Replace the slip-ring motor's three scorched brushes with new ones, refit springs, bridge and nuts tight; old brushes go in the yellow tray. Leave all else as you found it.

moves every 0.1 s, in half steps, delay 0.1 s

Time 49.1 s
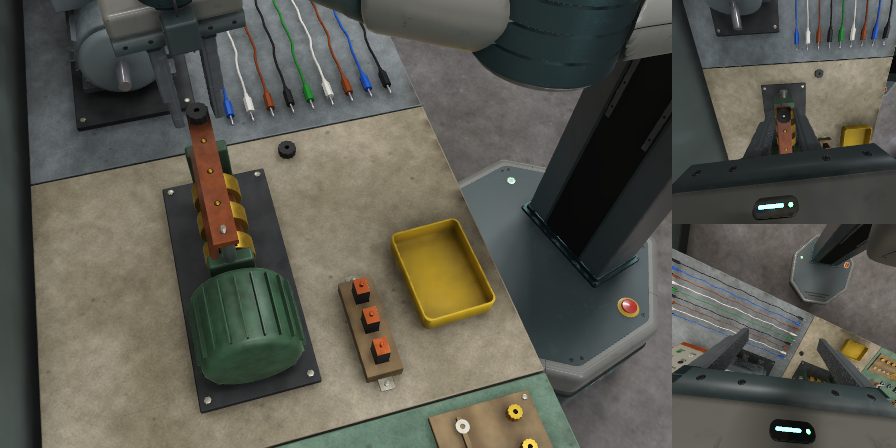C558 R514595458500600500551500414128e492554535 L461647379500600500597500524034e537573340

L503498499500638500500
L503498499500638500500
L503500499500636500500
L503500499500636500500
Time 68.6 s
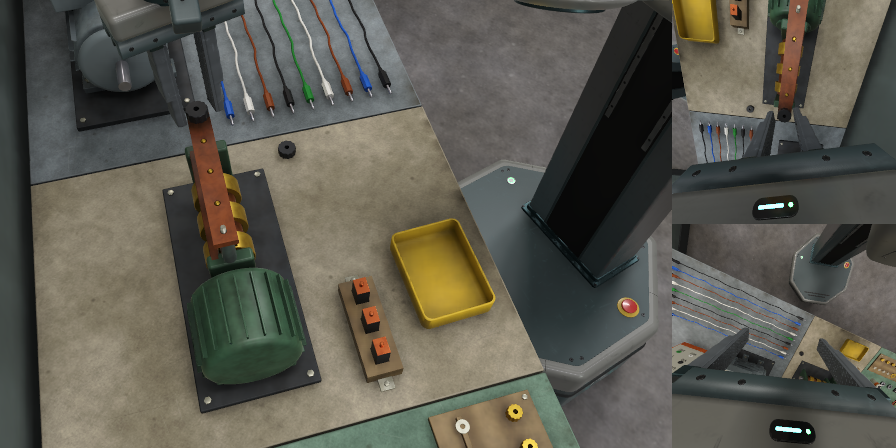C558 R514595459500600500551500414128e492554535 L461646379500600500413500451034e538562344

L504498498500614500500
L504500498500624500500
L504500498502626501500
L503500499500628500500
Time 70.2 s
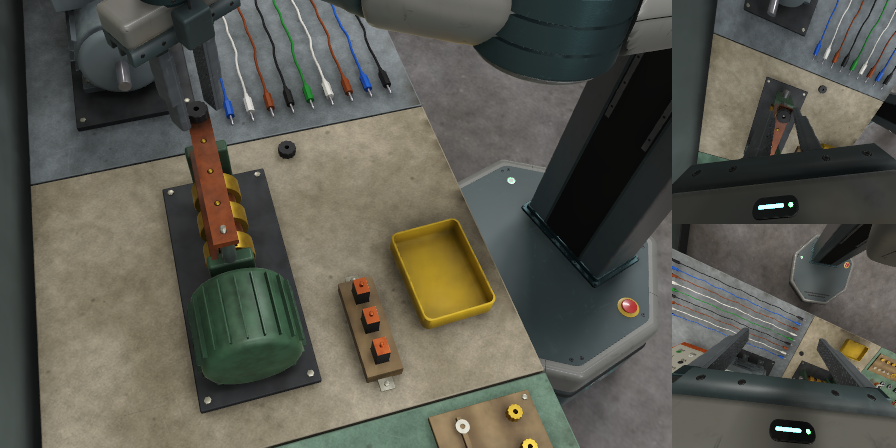C558 R514595459500600500551500414128e492554535 L461646379501600499585500553034e537573340

L503498502502626501500
L503498499500626500500
L504500498500628500500
L504500500500622500500
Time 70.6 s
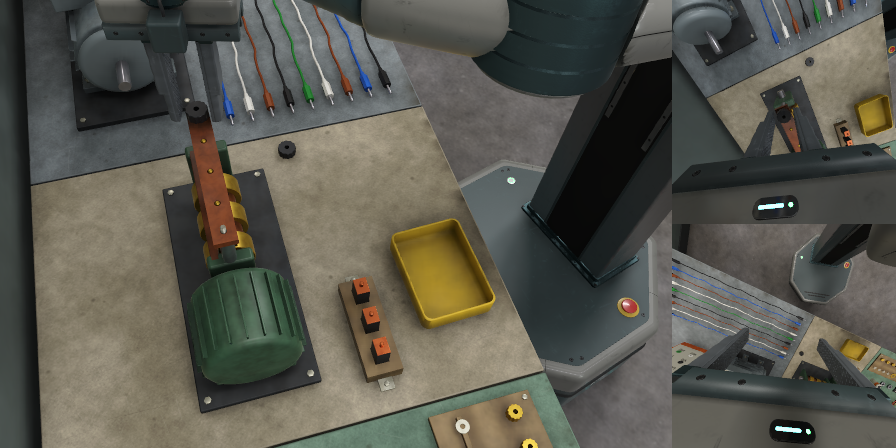C558 R514595458500600500551500414128e492554535 L461646379500600500598500479034e537575339

L504500500500584500500
L503498499500544500500
L503496499
L503496499500502500465
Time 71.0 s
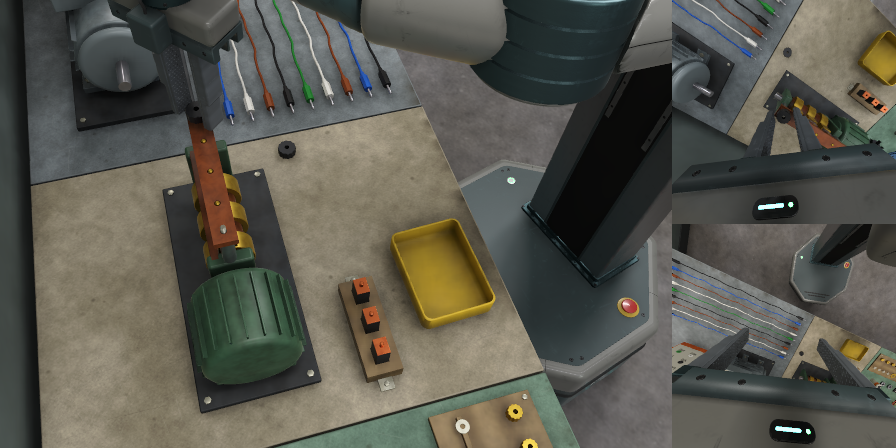C558 R514595458500600500551500414128e492554535 L461647379500600500583500444034e537576339

hold
hold
hold
L504498500500494500500
L504496500500458500500
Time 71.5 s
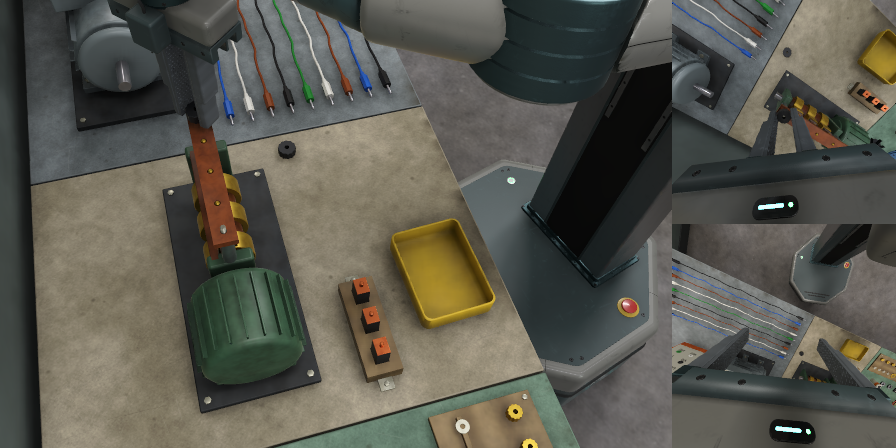C558 R514595458500600500551500414128e492554535 L461647379500600500584500445025e537576339

L504496500500416500500e499490509
L504496500500386500500
L504496500500376500500
L504496500500374500500
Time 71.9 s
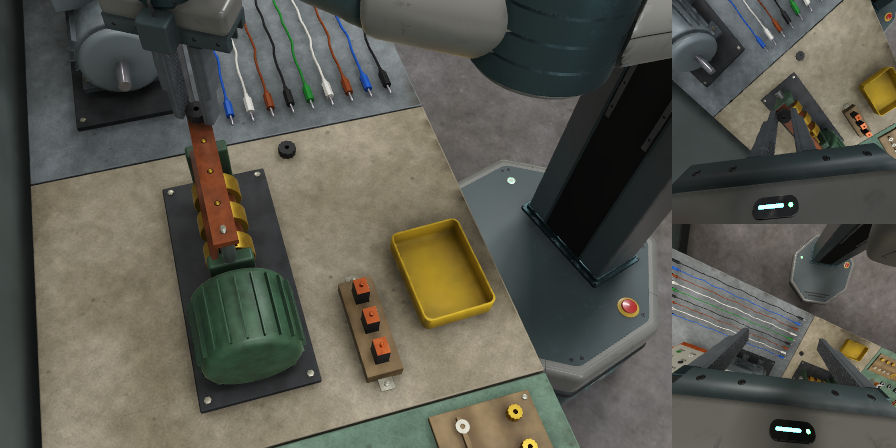C558 R514595458500600500551500414128e492554535 L461647379500600500598500482025e537574340

L504496500500372500500
L504496500500372500500
L504494500500372500500
L504494500500372500500
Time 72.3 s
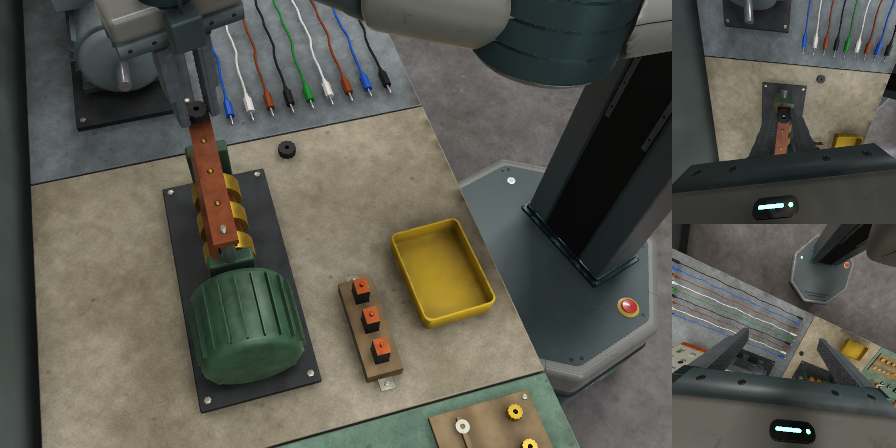C558 R514595458500600500551500414128e492554535 L461647379500600500583500556025e537573340

L504494500500372500500
L504494500500372500500
L504494500500372500500
L504494500500372500500
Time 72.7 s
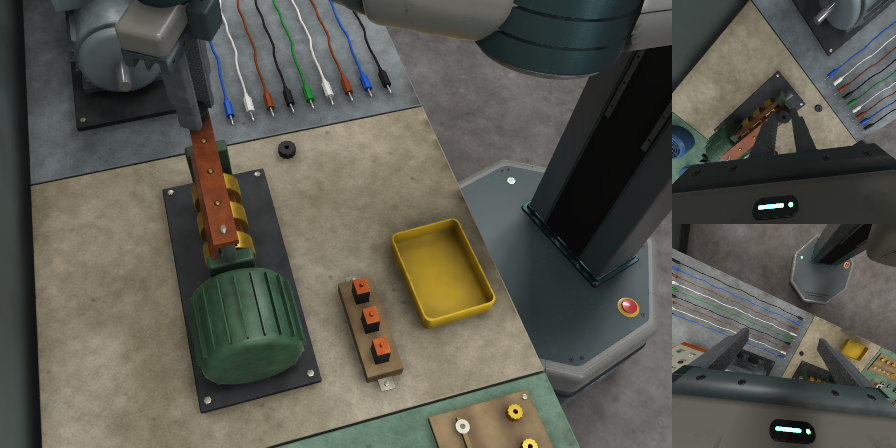C558 R514595458500600500551500414128e492554535 L461647379500600500511500599025e537570340

L504494500500372500500e499484513
L504494500500372500500
L504492500500372500500
L504492500500374500500
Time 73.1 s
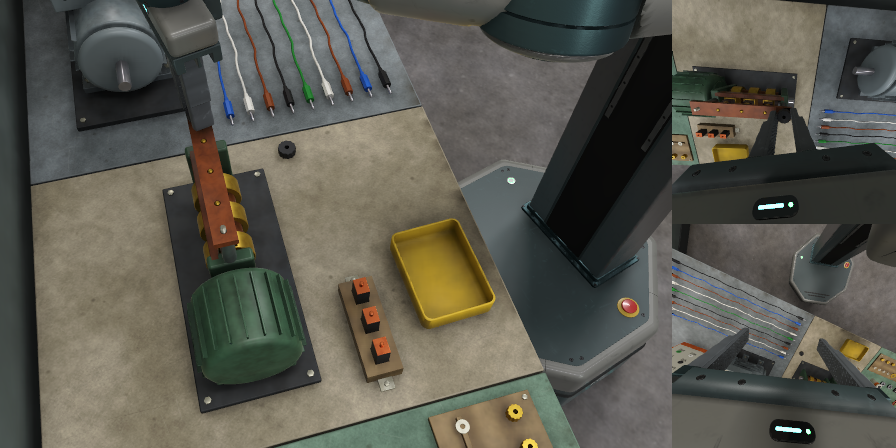C558 R514595458500600500551500414128e492554535 L461646379500600500446500584025e537568341

L504492500500374500500
L504492500500372500500
L504492500500372500500
L504492500500372500500
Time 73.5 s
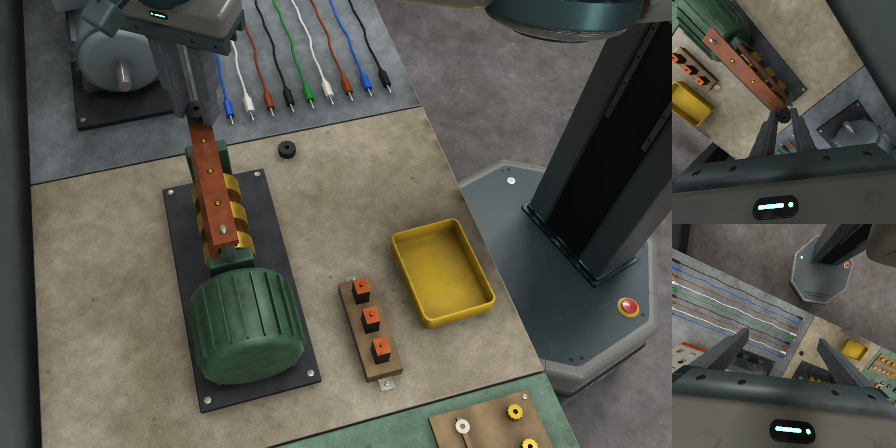C558 R514595458500600500551500414128e492554535 L461646379500600500403500523025e538565342

L503494499500380500500
L504498498500416500500
L504500498500456500500
hold
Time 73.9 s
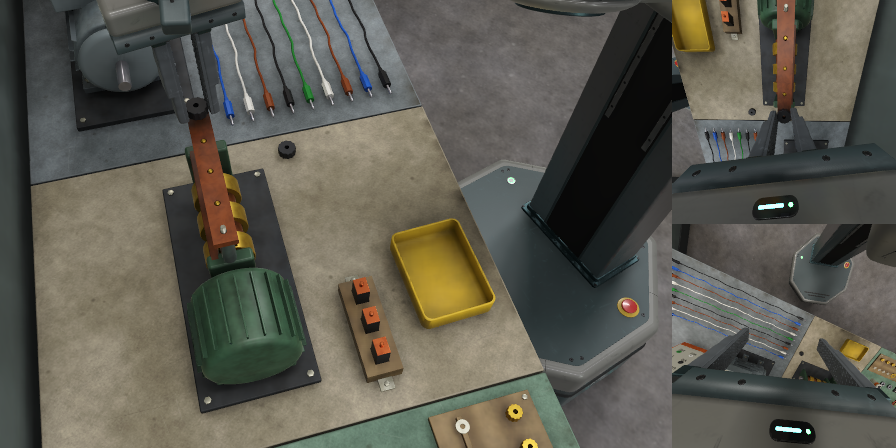C558 R514595459500600500551500414128e492554535 L461645379500600500412500452025e538562344

hold
hold
L504480500500508500500
L506466501500520500500
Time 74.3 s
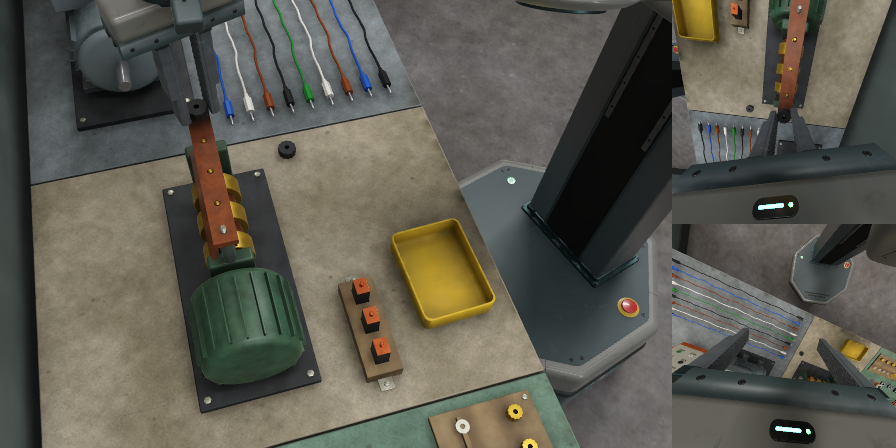C558 R514595458500600500551500414128e492554535 L461646379500600500414500449025e538562344

L518458504500536500500
L537466508500552500500
L558480516500578500500
L577494523500600500500
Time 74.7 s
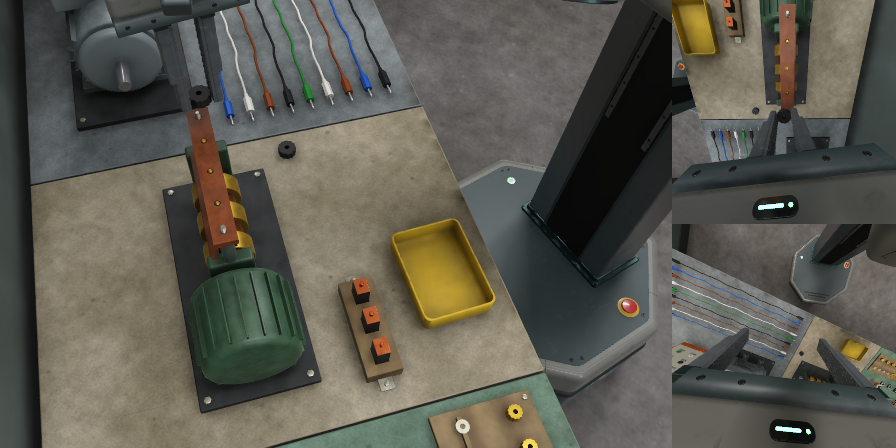C558 R514595459500600500551500414128e492554535 L463640380500600500406500466025e539558342

L587506527501614498500
L585516526501620498500
L575530522501624498500
L565542521501626498500e504530470
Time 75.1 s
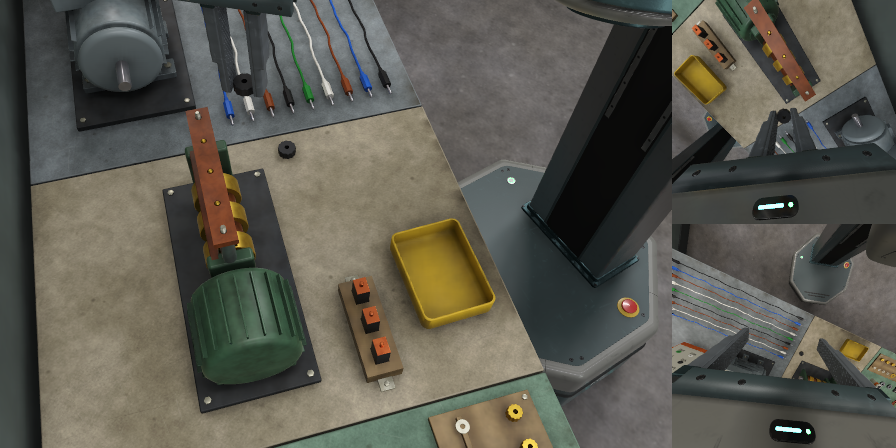C558 R514595458500600500551500414128e492555535 L477641384500600500404500529025e543556333

L552554518500626500500
L539562512500626500500
L530572509500626500500
L522574506501626498500
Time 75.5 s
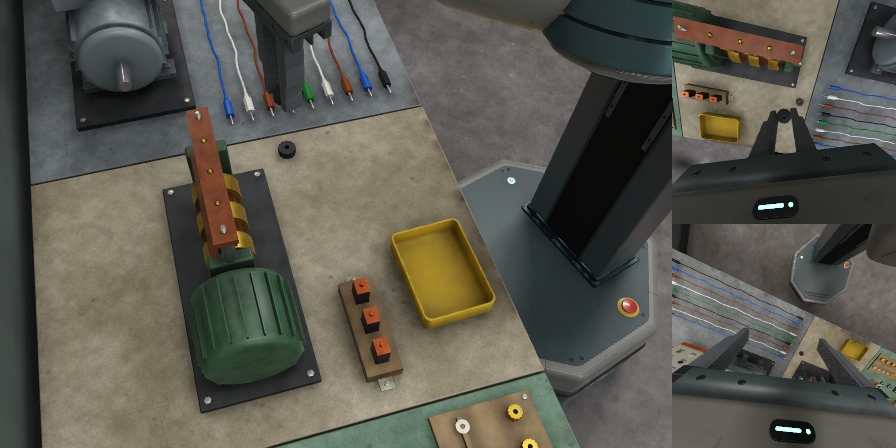C558 R514595459500600500551500414128e492555535 L487651387500600500460500592025e544565327

L517578503500624500500
L512578503500626500500
L509582501500626500500
L507586500500626500500e491566504
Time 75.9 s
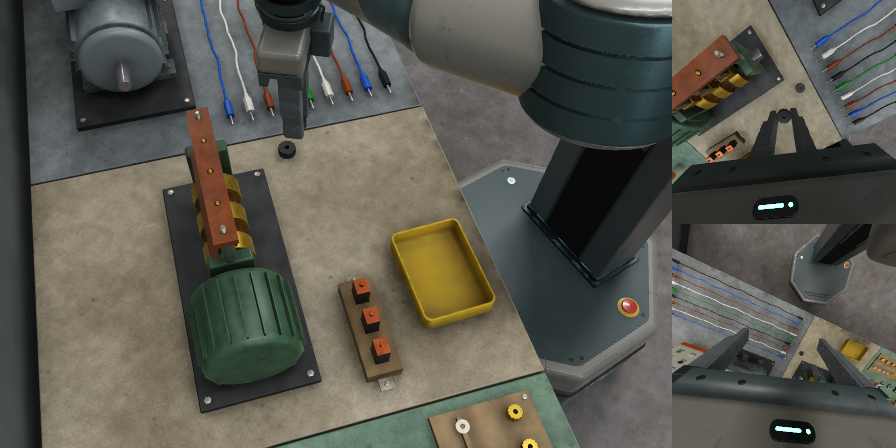C558 R514595458500600500551500414128e492555535 L489665388501600500535500594025e542576326

L507592500502622501500e491566506
L504592500502616501500
L504582500502594501500
L503560499499568502500
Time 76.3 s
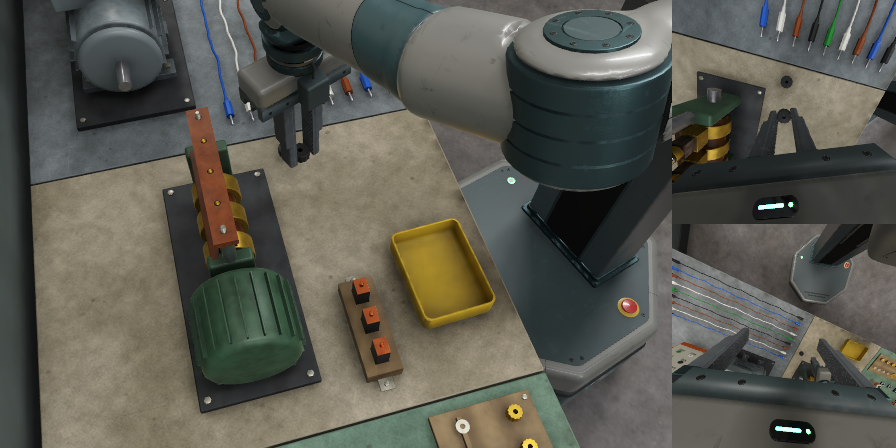C558 R514595459500600500551500414128e492554535 L490680388501600500584499554025e541585327

L503534499499538502500
hold
L503502499
hold
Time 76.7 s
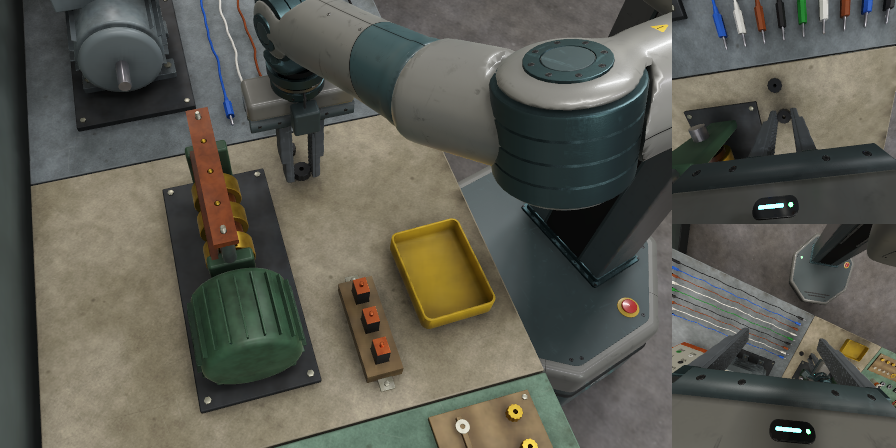C558 R514595459500600500551500414128e492554535 L490688388500600499597500525025e541590327

hold
L503508499
L503518499
L503520499
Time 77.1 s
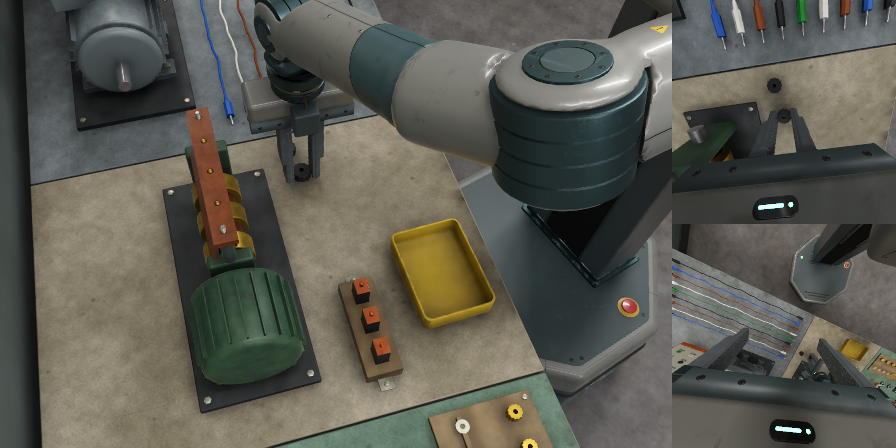C558 R514595458500600500551500414128e492554535 L490689388500600499597500525025e541591327

L503516499
L503510499
L503504499
hold
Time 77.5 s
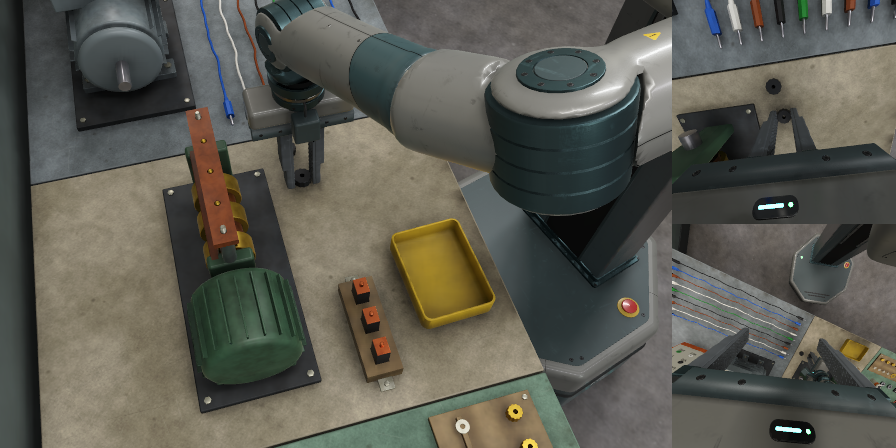C558 R514595458500600500551500414128e492554535 L490692388500600499597500526025e541593328

hold
L503500499500500500515
hold
hold
hold
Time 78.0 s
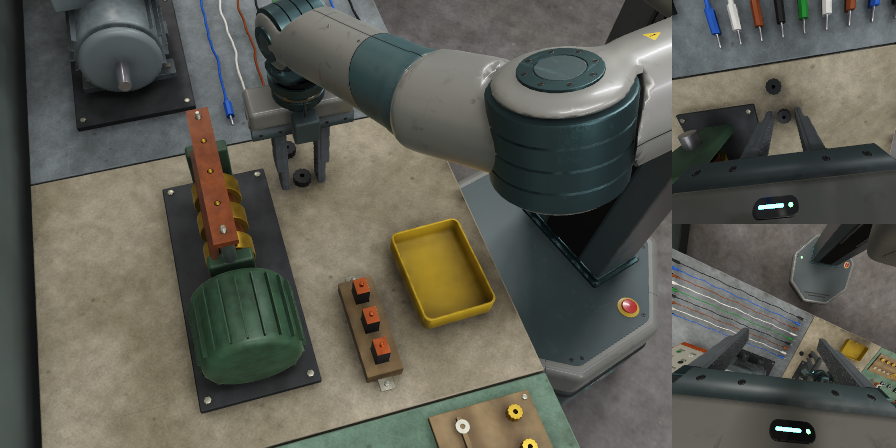C558 R514595458500600500551500414128e492554535 L490692388500600499597500526040e541593328

L503496499
L503482499
L501464498
L501432498
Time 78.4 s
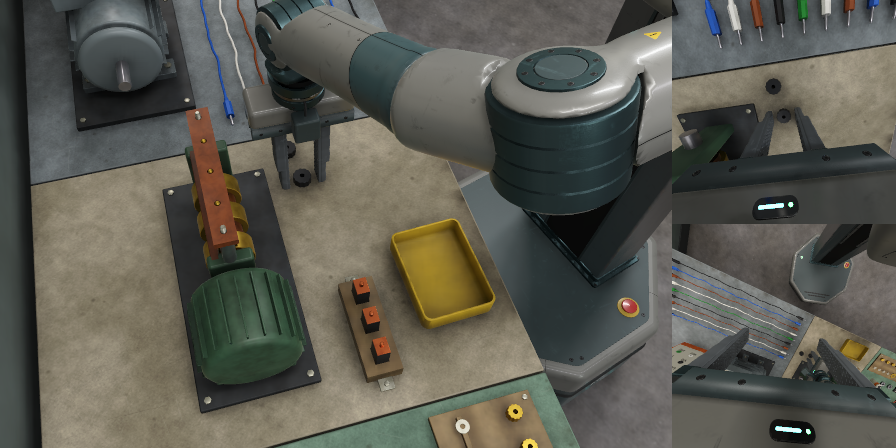C558 R514595458500600500551500414128e492554535 L490690388500600499597500525040e541592328

L499404497500500500503
L497382493
L495374490
L488372481
